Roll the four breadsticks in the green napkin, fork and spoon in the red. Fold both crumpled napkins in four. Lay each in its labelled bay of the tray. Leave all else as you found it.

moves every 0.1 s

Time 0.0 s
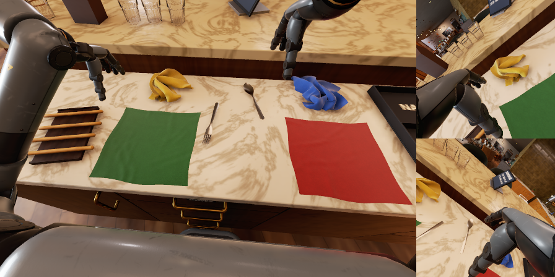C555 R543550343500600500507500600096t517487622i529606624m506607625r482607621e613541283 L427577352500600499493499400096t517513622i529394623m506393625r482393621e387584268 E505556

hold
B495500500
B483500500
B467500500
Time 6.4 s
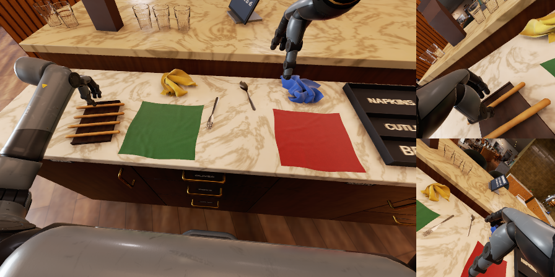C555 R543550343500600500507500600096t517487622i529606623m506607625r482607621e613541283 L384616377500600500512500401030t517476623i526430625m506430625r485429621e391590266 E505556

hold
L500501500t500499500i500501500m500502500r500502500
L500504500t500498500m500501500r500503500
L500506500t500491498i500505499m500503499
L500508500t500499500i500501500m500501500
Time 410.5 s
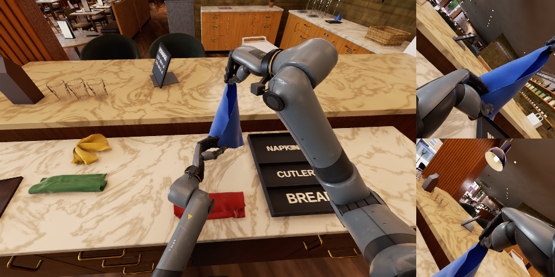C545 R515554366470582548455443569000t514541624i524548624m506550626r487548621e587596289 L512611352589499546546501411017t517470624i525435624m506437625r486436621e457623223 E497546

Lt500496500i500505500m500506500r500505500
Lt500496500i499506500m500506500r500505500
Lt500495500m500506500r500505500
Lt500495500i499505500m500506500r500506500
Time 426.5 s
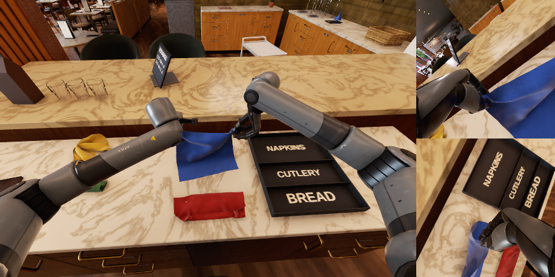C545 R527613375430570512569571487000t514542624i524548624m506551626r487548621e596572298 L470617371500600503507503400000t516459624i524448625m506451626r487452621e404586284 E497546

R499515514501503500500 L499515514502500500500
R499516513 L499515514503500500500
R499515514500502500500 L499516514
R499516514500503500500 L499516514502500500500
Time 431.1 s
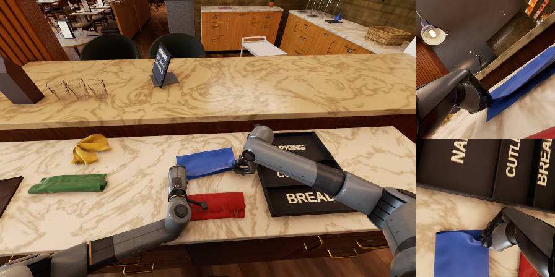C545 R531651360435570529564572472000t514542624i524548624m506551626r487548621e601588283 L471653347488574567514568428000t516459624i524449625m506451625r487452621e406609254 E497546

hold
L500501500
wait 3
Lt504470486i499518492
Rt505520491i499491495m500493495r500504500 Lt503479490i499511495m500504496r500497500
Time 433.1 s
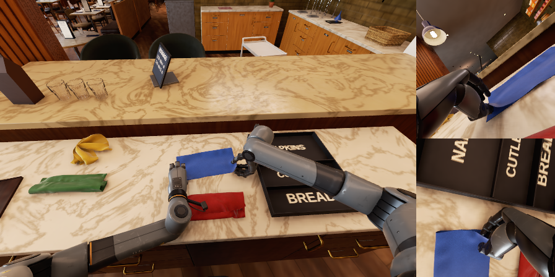C545 R531651360435570529564571472017t516530623i525563625m506564625r486563621e601588283 L471653348487573567514568428016t517470623i525437625m506437624r486437621e406609254 E497546

R499499500
L500499500
Rm500499500 L500499500
R500499500
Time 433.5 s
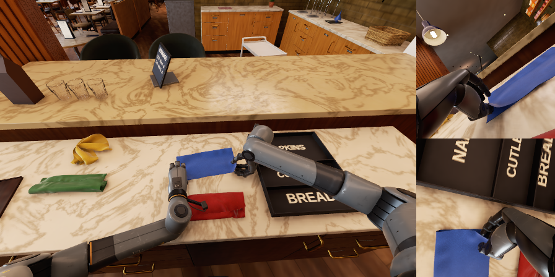C545 R531651360434570528564571473017t516530623i525563625m506564625r486563621e601588283 L471652348487573567514568428016t517470623i525437625m506437624r486437621e406609254 E497546

hold
hold
hold
R502500499 L500500497
R505500497e506496497 L500500492
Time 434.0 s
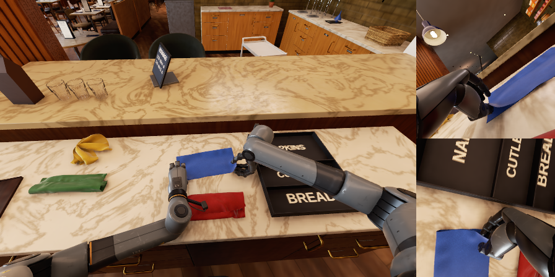C545 R531651360434570528564571473017t516530623i525563625m506563625r486563621e601588283 L471652347487573567514568428016t517470623i525437625m506437624r486437621e406609253 E497546

R508499494e508495495 L500500487
R510499493e509495493 L501499485
R511499493 L500499484
R511499493 L500499484e494498495
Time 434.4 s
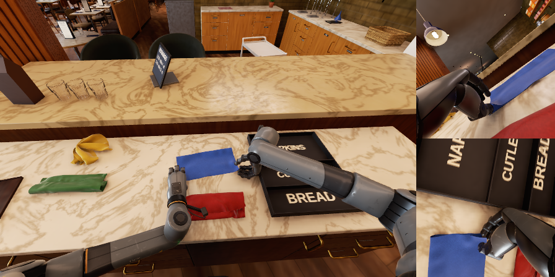C545 R535650357434570528564571473017t516530623i525563625m506563625r486563621e605586281 L471652341487573567514568428016t517470623i525437625m506437624r486437621e405609250 E497546

R509498494 L499500487
R507496495 L498499490
R506494496499499500500 L497496491499501500500
R505492496499497499500 L497492492497501500500
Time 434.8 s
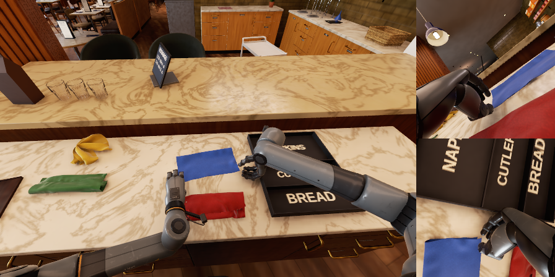C545 R538649355434570528565571473017t516530623i525563625m506563625r486563621e608584278 L471651336488574567514568428016t517470623i525437625m506437624r486437621e402608248 E497546

R504488497499496498500 L495489493495500499500
R504485497499495497500 L494487493494500499500
R503482497499494497500 L493484495493500499500
R503481498499493497500 L493482496492501499500
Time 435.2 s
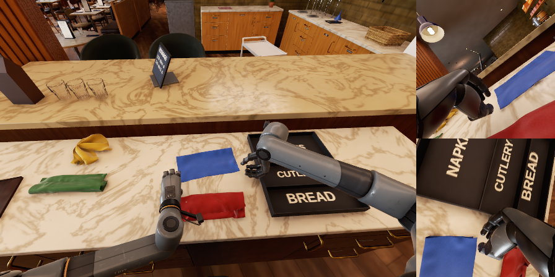C545 R540642353435573522569569477017t516530623i525563625m506563625r486563621e610581279 L468646333489579560515561422016t517470623i525437625m506437624r486437621e398605246 E497546

R502479499499493497500 L492481497491501499500
R501480500499493497500 L492481498491500498500
R500484500499494497500 L494485499493500499500e491491503
R501489500499496498500 L496490500495501500500
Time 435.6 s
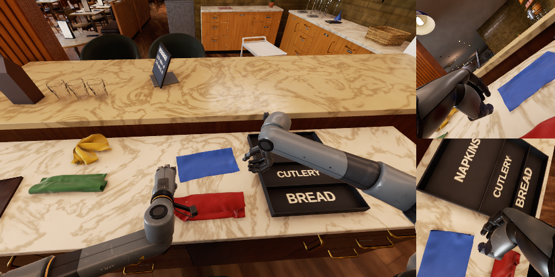C545 R541634353437576515574565483017t516530623i525563625m506563625r486563621e610577281 L465639332492586550515550415016t517470623i525437625m506437624r486437621e393601245 E497546

R500494500 L498494501
R500498501500499500500
R500500500
hold
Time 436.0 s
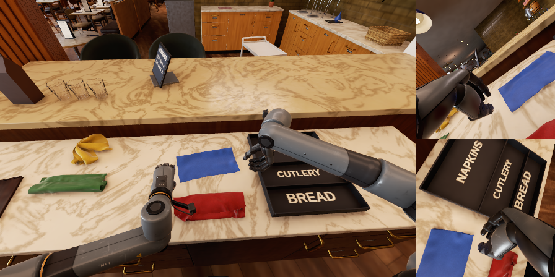C545 R541633353437576513575564485017t516530623i525563625m506563625r486563621e610576281 L465637332492587548514548414016t517470623i525437625m506437624r486437621e392600246 E497546

L499500500
R498499500501498499500 L496500501499499499500
R497498500501496497500 L493499503
R494497499502493496500 L488498505498499499500
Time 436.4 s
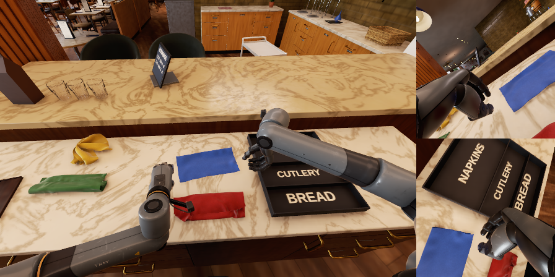C545 R540632353439578512577563488017t516530623i525563625m506563625r486563621e610576282 L463637333492588547516547413016t517470623i525437625m506437624r486437621e391599245 E497546

R492496499503491496500 L484498506497499499500
R491495499504490495500 L482498507496499499500
R490496498504489494500 L480497508496498499500
R490495499504488494500 L480497508496498499500
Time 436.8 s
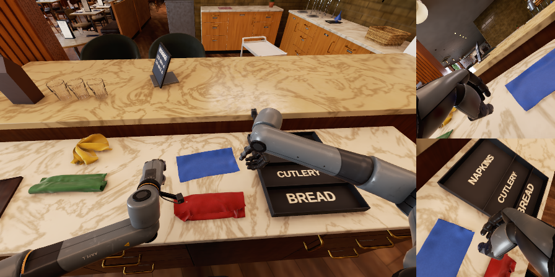C545 R536631352444582507583556505017t516530623i525563625m506563625r486563621e608575285 L455636336493591541519542411016t517470623i525437625m506437624r486437621e388595244 E497546

R490495499503488494500 L480497508496499499500e490485501
R491495498503488494500 L480497509497499499500e490484501
R491496498504488494500 L480497509497498499500e491486500
R490496498504489494500 L480498508496498499500
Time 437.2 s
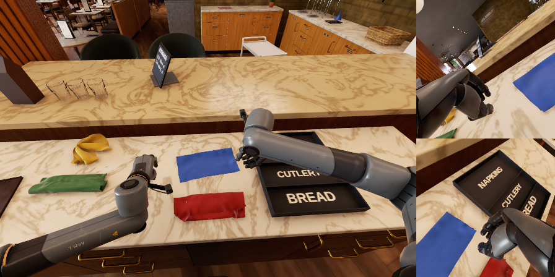C545 R533629351451587502585548523017t516530623i525563625m506563625r486563621e606575288 L446635339494593536521537409016t517470623i525437625m506437624r486437621e383589244 E497546

R490495498504489494500 L480497508496498499500
R490495498504488495500 L480497509496498500500
R490495499504488495500e496494507 L480498508496499500500
R490496499504488494500 L480497508496499499500
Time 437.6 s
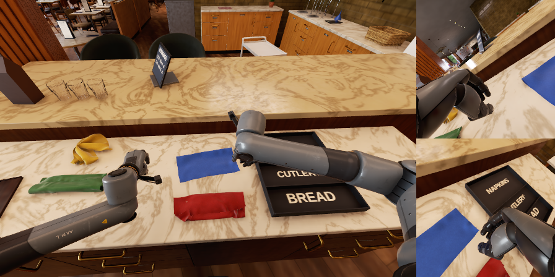C545 R528627350458591499583539540017t516530623i525563625m506563625r486563621e604573291 L437634342494595530523531408016t517470623i525437625m506437624r486437621e380583244 E497546

R490495498504489494500 L480497508497498499500
R490495497503489494500 L480497508497498499500
R490495498503488494500 L480497508496498499500
R491496498504488494500 L480498508496498499500e495485503
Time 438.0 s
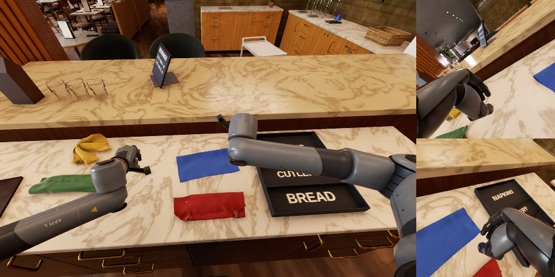C545 R524625349467594497578529556017t516530623i525563625m506563625r486563621e601572294 L428633346495597525527525407016t517470623i525437625m506437624r486437621e378578244 E497546

R491496498504488495500 L480498509496499499500
R490496498504489495500 L480497509496499499500
R489495498504489494500 L480497508496498499500
R490495498504488494500 L479497508497498499500
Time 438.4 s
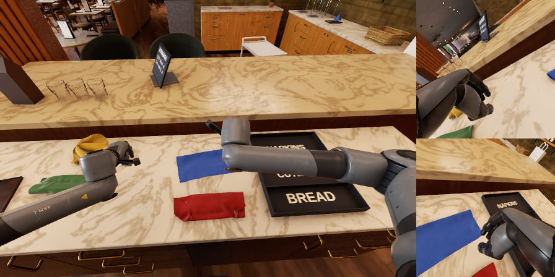C545 R520623348476597498569518570017t516530623i525563625m506563625r486563621e599571296 L419633349496598519529519406016t517470623i525437625m506437624r486437621e376572245 E497546

R491496498503488494500 L480497509497499499500
R490496498503488494500 L480497508496498499500
R490496497504488494500 L480497508496498499500
R490495497504489495500 L480497509496498499500
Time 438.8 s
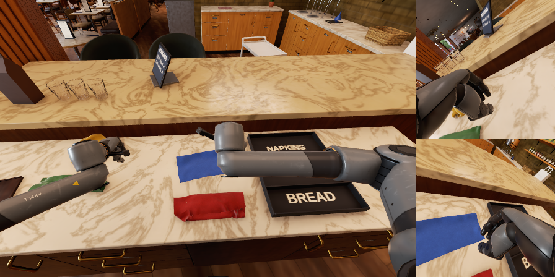C545 R517622348484599500558509581017t516530623i525563625m506563625r486563621e597570298 L412632352498599514531514406016t517470623i525437625m506437624r486437621e375568245 E497546

R491496497504489495500 L480497508496499499500
R491496498504488494500 L480498508496499500500
R490495498504488494500e494492507 L480497508497498500500
R490496498503489494500 L480498508496498499500
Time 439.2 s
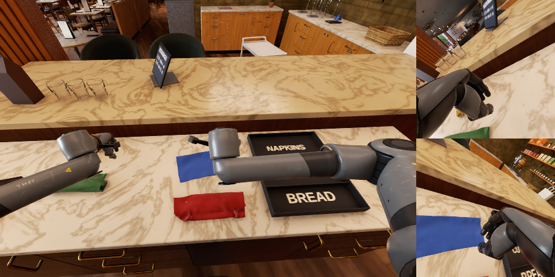C545 R512620347494600504541499591017t516530623i525563625m506563625r486563621e594568301 L402631356499600507534507406016t517470623i525437625m506437624r486437621e375565247 E497546

R490496498503489494500 L480498509496498499500
R491496497504489495500 L481498508497499499500
R492496497503490496500 L483498507497499499500
R494497498502492496500 L487498505
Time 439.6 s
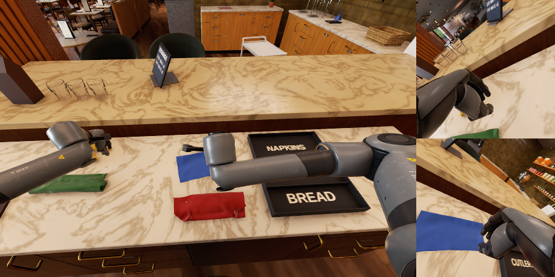C545 R509618346501600508526492596017t516530623i525563625m506563625r486563621e592566303 L394630359501600502536502407016t517470623i525437625m506437624r486437621e375564249 E497546

R496498499502494497500 L491498503498499500500
L495499502
hold
hold
R500500499
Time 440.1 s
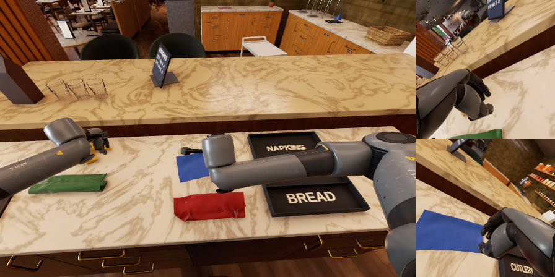C545 R508618346502599510522490597017t516530623i525563625m506563625r486563621e592566303 L392630360501600501536500407016t517470623i525437625m506437624r486437621e375563250 E497546

hold
hold
R498500500500498500500 L495500499e499495499
R495500499501495500500 L488501499501500500500e498493497
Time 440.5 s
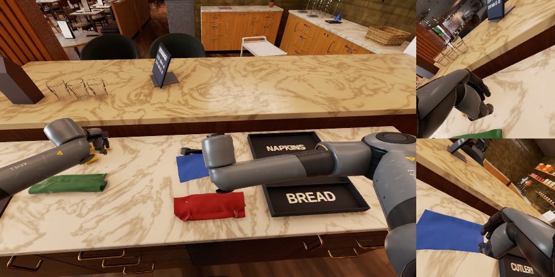C545 R508618345502599510521490597017t516530623i525563625m506563625r486563621e592566303 L392630359501600501536500407016t517470623i525437625m506437624r486437621e375563250 E497546

R492500498502493501500 L480501500
R490500497503490501500 L475502499501501501500
R489500497503489500500 L471502499
R488500497503488500500 L468502499502501500500
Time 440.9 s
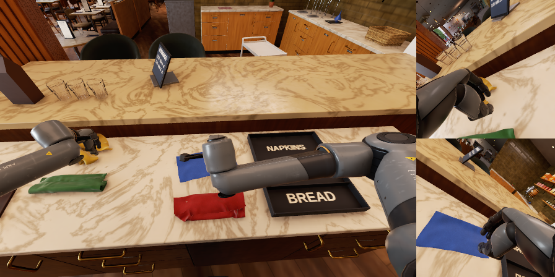C545 R504618345500599514508486599017t516530623i525563625m506563625r486563621e592566303 L381630359500600502535502407016t517470623i525437625m506437624r486437621e374560248 E497546

R487499498503488501500 L467502499502501500500
R487500498503488501500e502496500 L467502499
R487500497503487501500 L468502499502500501500
R487500497503487501500 L468503499502501501500
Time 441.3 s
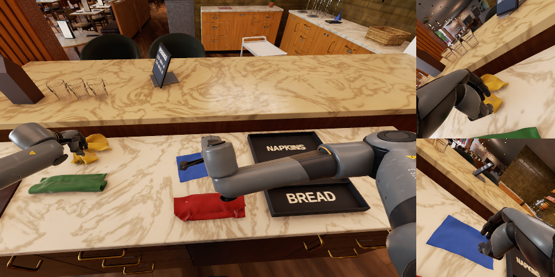C545 R498618344496598518490482598017t516530623i525563625m506563625r486563621e593564303 L367631359499600505535505406016t517470623i525437625m506437624r486437621e374558246 E497546

R487500497503488501500 L468503499
R487500497503488501500 L468502499502500501500
R487500497503487501500 L468503499502501501500
R488500497503487501500 L468503499
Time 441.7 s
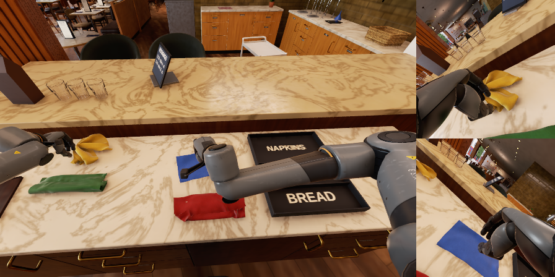C545 R492618342492597522472477593017t516530623i525563625m506563625r486563621e593565303 L353633358499600507533507406016t517470623i525437625m506437624r486437621e374558247 E497546

R488500498503488501500 L468502499501500501500
R488500498503488501500e500498500 L468502499502500501500
R488500498503489501500e500496501 L470502499
R489500498503490501500 L473502499502501501500
